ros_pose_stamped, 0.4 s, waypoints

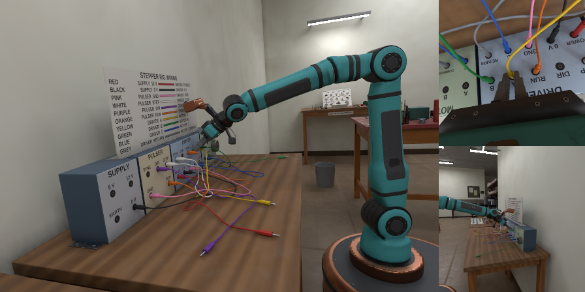R 691 367 119, 72 23 -65, -30 95 0, 11. Camera 3 1161 310, 58 -80 -18, -81 -57 -9
pose: {position: {x: 0.6914, y: 0.3667, z: 0.1194}, orientation: {x: -0.138, y: 0.899, z: 0.063, w: 0.411}}
gripper: {position: 0.0110}

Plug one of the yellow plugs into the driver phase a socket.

pose: {position: {x: 0.6916, y: 0.3658, z: 0.1198}, orientation: {x: -0.139, y: 0.898, z: 0.061, w: 0.413}}
gripper: {position: 0.0262}
